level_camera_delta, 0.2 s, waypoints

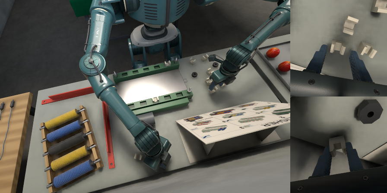R 42 638 26, 32 91 -26, 54 5 84, 29. L 317 614 368, 0 100 0, 90 0 43, 46. Base. Camera 1491, -6 89 46, 100 7 0

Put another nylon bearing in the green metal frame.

R500500500500500500489 L499517499500500500500 B500500500
